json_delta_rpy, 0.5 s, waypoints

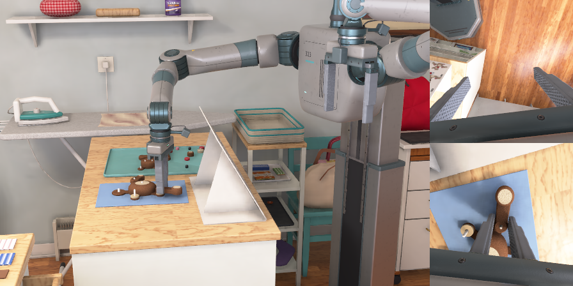R 628 -174 31, 0 0 -100, 69 72 0, 28. L 407 456 398, 0 0 -100, 0 100 0, 128. Base. Camera 1360 1517 736, -46 -84 -29, -87 48 -1

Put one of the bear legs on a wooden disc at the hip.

{"right": {"position": {"x": 0.7, "y": -0.1, "z": 1.7}, "grip": 0.31}, "left": {"position": {"x": -0.1, "y": 0.0, "z": 0.0}}, "base": {"forward": 0.0, "left": 0.1, "turn_left": 0.0}}
